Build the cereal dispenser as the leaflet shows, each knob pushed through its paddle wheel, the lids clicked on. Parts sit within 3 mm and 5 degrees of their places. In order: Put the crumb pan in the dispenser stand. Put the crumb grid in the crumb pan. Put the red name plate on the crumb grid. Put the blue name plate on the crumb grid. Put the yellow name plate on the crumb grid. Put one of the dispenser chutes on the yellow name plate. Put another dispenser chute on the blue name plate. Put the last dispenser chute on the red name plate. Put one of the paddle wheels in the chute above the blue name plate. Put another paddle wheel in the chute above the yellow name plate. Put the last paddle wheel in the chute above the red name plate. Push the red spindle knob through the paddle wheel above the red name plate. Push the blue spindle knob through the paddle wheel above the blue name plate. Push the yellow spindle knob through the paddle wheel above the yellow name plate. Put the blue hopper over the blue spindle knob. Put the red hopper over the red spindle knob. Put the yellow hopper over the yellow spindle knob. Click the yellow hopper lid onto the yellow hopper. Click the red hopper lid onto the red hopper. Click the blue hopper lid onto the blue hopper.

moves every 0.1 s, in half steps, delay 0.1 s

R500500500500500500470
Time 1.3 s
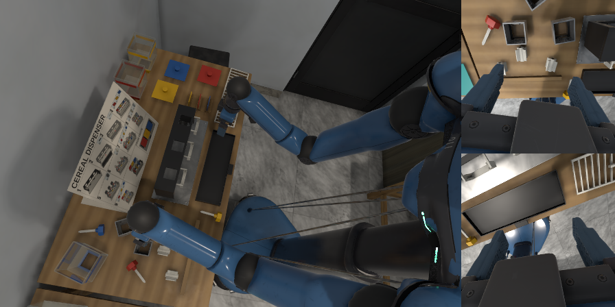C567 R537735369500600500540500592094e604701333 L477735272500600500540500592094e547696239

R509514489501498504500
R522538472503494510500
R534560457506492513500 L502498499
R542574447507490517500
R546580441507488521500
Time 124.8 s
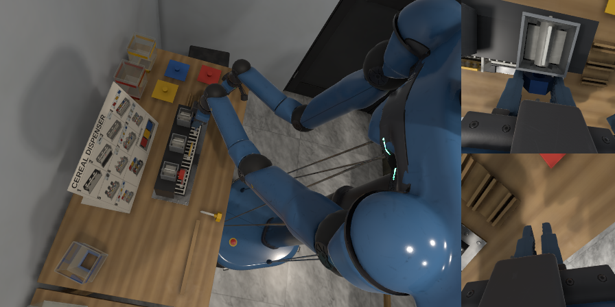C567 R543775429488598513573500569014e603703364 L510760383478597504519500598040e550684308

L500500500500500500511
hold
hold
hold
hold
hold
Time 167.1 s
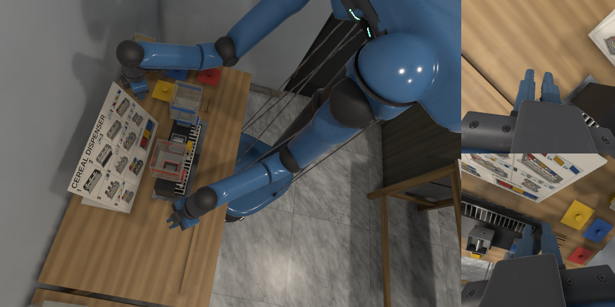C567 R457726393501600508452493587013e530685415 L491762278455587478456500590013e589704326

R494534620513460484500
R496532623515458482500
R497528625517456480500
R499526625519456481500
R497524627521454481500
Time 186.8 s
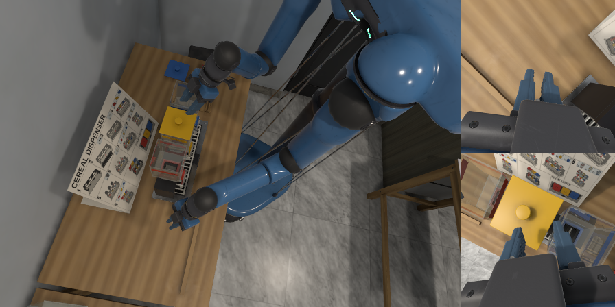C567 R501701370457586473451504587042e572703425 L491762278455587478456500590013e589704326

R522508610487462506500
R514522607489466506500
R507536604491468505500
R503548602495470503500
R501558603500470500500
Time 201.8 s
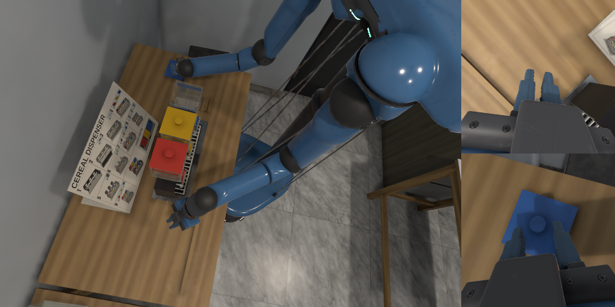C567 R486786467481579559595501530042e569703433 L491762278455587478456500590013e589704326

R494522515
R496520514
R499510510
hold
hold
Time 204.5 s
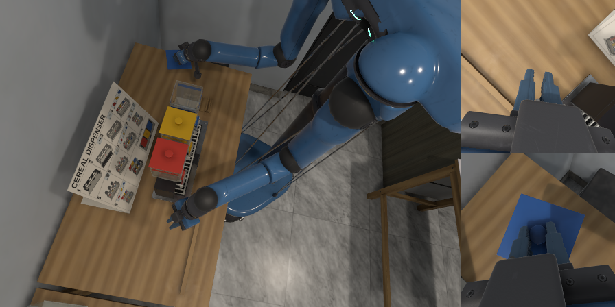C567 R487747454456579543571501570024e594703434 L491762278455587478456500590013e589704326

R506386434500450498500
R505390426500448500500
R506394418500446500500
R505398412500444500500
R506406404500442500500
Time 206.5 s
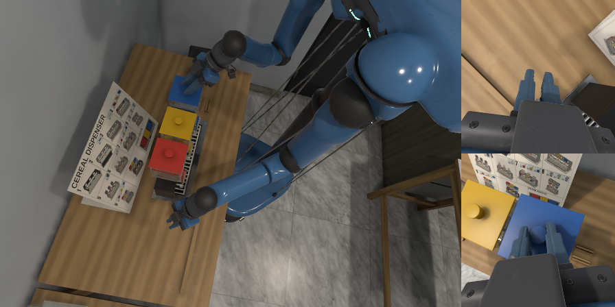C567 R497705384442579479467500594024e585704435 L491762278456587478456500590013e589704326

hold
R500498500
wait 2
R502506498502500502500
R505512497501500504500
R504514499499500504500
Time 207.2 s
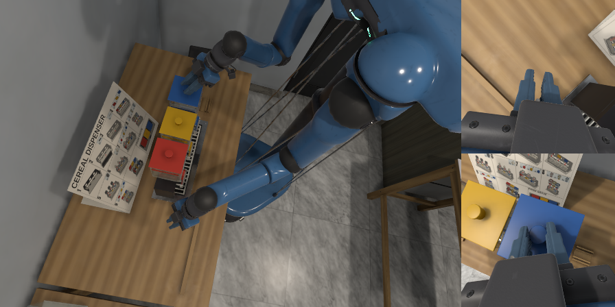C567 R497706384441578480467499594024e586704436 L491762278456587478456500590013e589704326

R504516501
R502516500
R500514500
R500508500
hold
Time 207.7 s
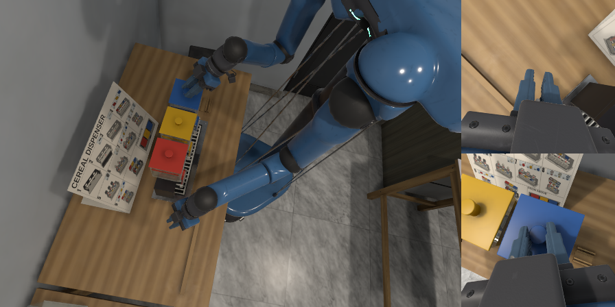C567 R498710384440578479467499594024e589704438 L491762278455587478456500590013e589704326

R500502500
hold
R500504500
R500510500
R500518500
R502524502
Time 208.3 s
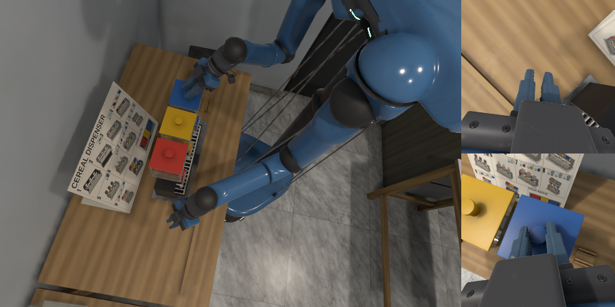C567 R498710384439577479467500594024e590703438 L492762278455587478456500590013e589704326

R500530500
R500530502
R502528502
R502516502
R502504502
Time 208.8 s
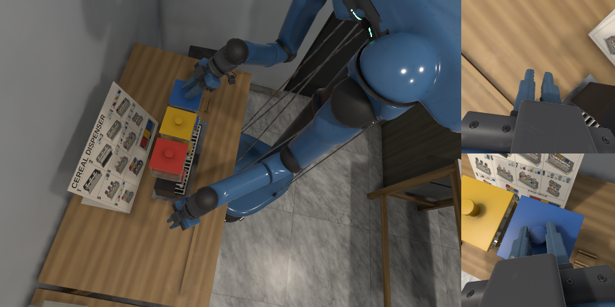C567 R498711384438575478467500594024e591703439 L492762278455587478456500590013e589704326

R500502502
hold
hold
hold
R500502500500500498518
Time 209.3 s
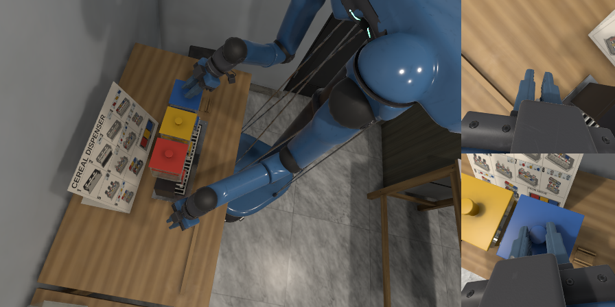C567 R498711384440577479467500594024e589704438 L491762278455587478456500590013e589704326

R500502500
hold
hold
hold
hold
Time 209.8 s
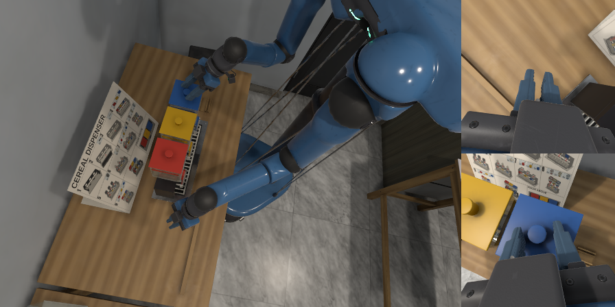C567 R498711384441578479467500594042e589704438 L491762278455587478456500590013e589704326

R510488503
R525464508
R519446509499502504500
R495444507497504508500
R459438504496506514500
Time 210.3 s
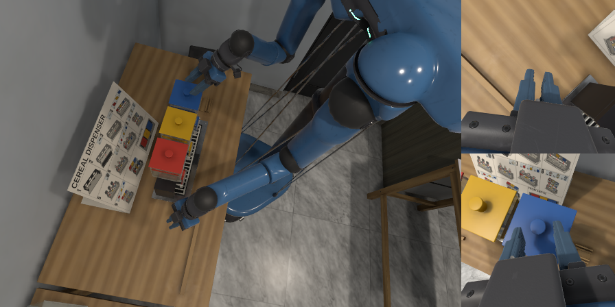C567 R501701386438576479468500595042e588704437 L491762278455587478456500590013e589704326

R425424501493508521500
R415422497492508523500
R428434497493508521500
R454456499496506514500
R484480502
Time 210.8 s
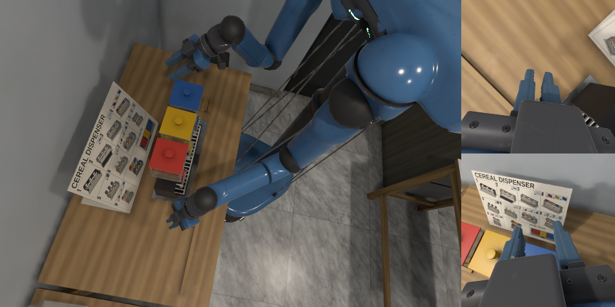C567 R482683385425563480474500597042e574703427 L491762278456587478456500590013e589704326

R500496502500500502500
hold
hold
hold
R498500500
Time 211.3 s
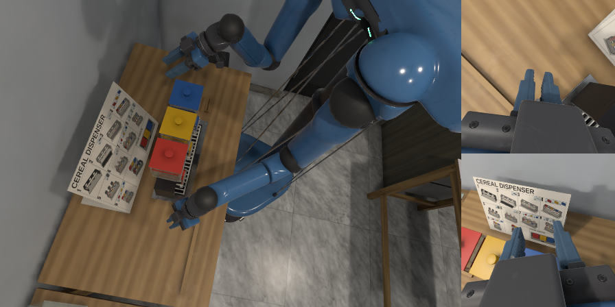C567 R482683386424562480474500597042e574703427 L492762278455587478456500590013e589704326

hold
R500500500
hold
hold
L528494530501500494538
L555490565502500488500
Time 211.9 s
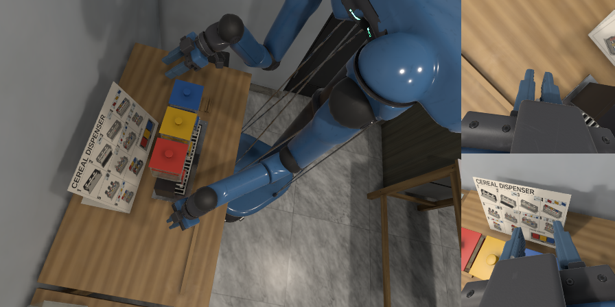C567 R482683386424562480474500597042e574703427 L492762279456587478456500590013e591704327

L570484587500504488500
L574482602502506488500
L566480611503512492500
L553480617504518499500
L540480623506522503500
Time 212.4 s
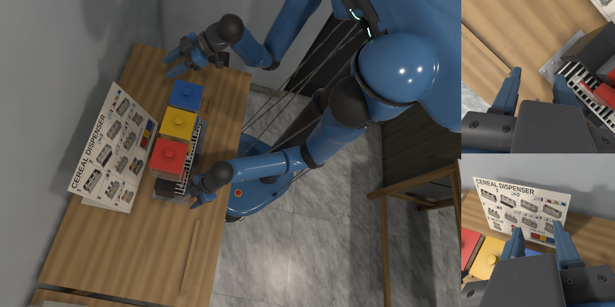C567 R482683386424562480474500597042e574703427 L510757305463591482462503593051e613700328

L529478628507526507500
L523474631507532509500
L518470632506534511500
L514468634508536511500
L512468633508538511500
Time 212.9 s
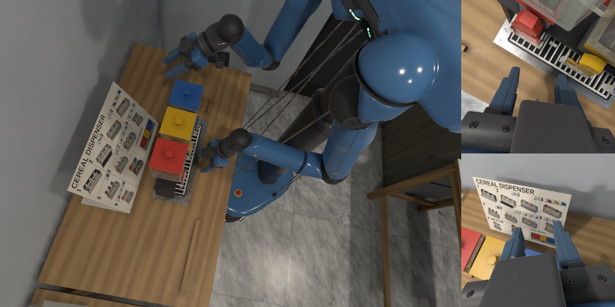C567 R482683386424562480474500597042e574703427 L518750341453588497489497599051e619697311

L508472635508534511500
L504478634510530512500
L499490613511522510500
L493502588509514507500
L483520558506510503500
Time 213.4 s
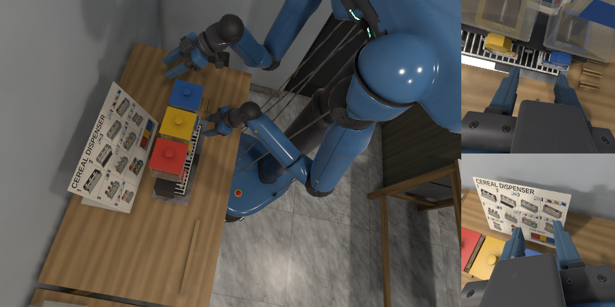C567 R482683386424562480474500597042e574703427 L519745371446583515514491599051e607700305

L479532531
R500500500 L484522514502502500500
hold
hold
hold
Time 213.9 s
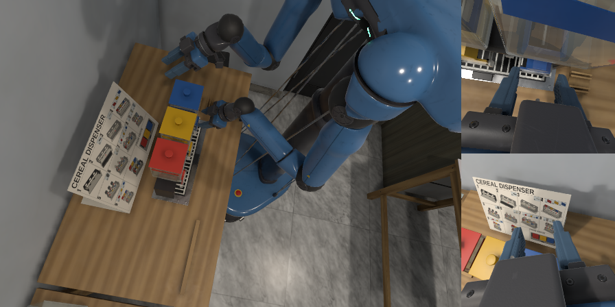C567 R482683386424562480474500597042e574703428 L516750380446582520519489598051e602702310

hold
hold
L502500500
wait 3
L491512505498500500500
L483526507
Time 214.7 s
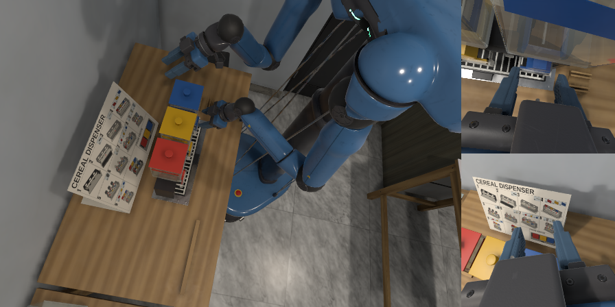C567 R482683386424562480474500597042e574703428 L515751380446582519519489598051e601702310

L480528509
L483526507
L485524506
L487520504
L494512501
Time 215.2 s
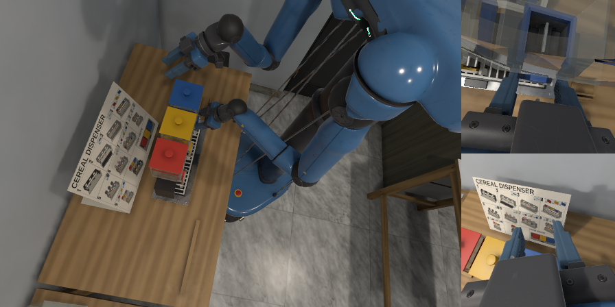C567 R482683386424562480474500597042e574703428 L511757382446582519519490598051e599703314

L498504500
hold
hold
L500498500498498500460
L500498500498498500460
L500500502500500500460
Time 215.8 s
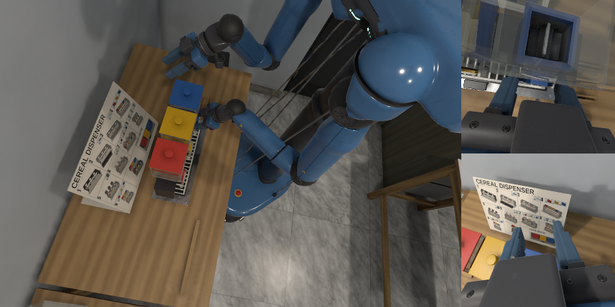C567 R482683386424562480474500597042e574703428 L510758382446582518518490598051e598703315

hold
hold
L500498498500500500460
L500498498500500500490
L500500500500500500490
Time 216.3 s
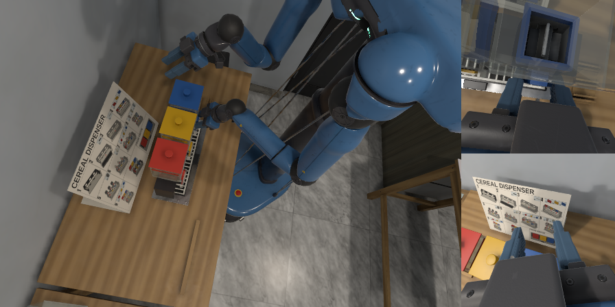C567 R482683386424562480474500597042e574703428 L510758382446582518518490598040e598703315

L500500500496500501490
L500500500490500502500
L500500500488500502500
L500500500486500502500
L500498500488500502500
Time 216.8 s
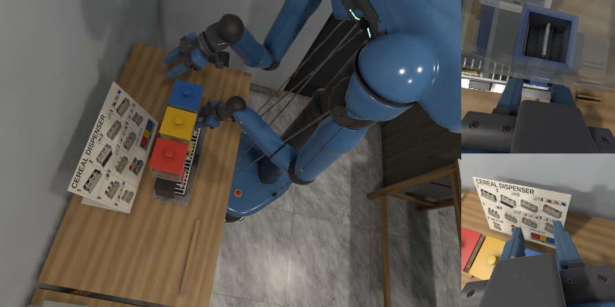C567 R482683386424562480474500597042e574703428 L510758382445582512518498598040e596703316

hold
hold
hold
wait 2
L500500500500500500511
hold
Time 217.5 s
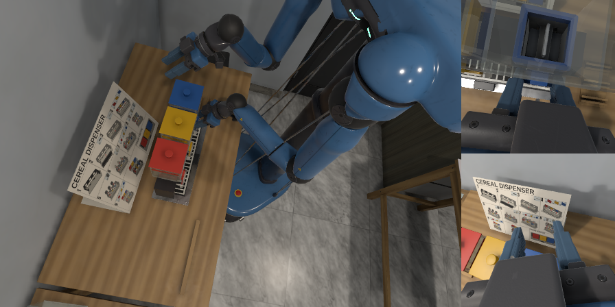C567 R482683386424562480474500597042e574703428 L510758382444583509518502598040e595703317

hold
hold
hold
hold
L506490499
L516476498
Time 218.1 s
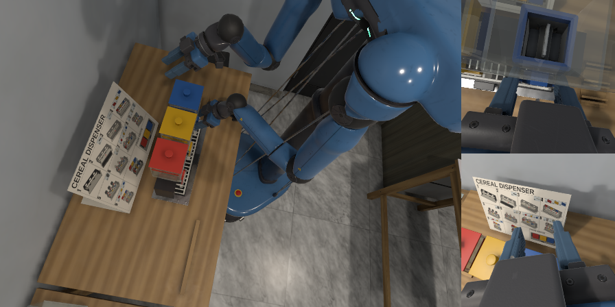C567 R482683386424562480474500597042e574703428 L510758382444583509518502598051e595703316

L523466497
L525464496
L525464496
L523466495
L517474496
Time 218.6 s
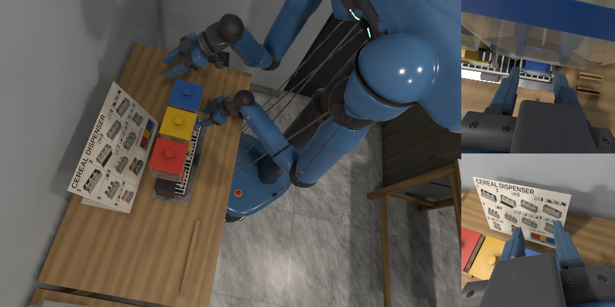C567 R482683386424562480474500597042e574703428 L516750381444582509518502598051e597703313

L508488499
hold
hold
L515502484499504494500
L531504466500508488500
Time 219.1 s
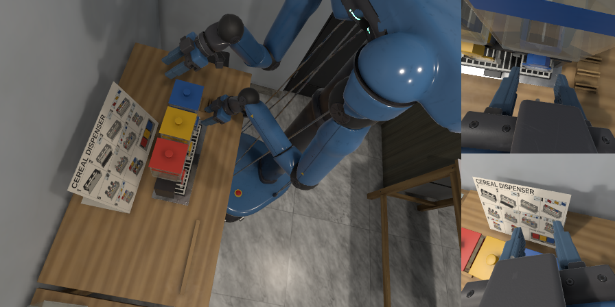C567 R482683386424562480474500597042e574703428 L518746381444583509518502598051e598702311

L541506456500512486500
L544506452498514484500
L539504459498510486500
L527502472498506490500
L512502486499504496500
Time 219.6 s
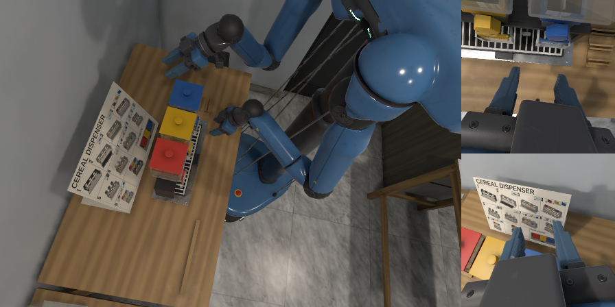C567 R482683386424562480474500597042e574703428 L528748370457589513528500596051e607699303

hold
L500500500
hold
hold
hold
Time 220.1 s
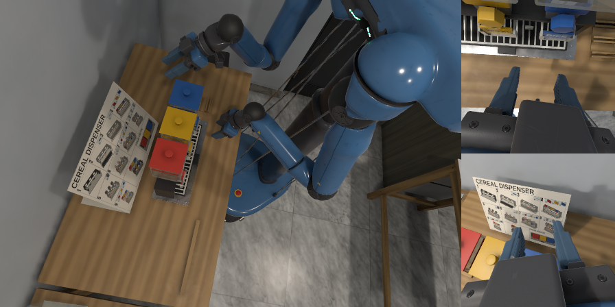C567 R482683386424562480474500597042e574703428 L530748368459590513530500595051e609698302

hold
hold
hold
hold
hold
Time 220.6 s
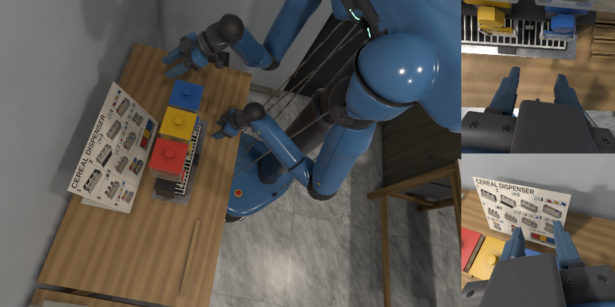C567 R482683386424562480474500597042e574703428 L530748368459590513530500595051e609698302

done
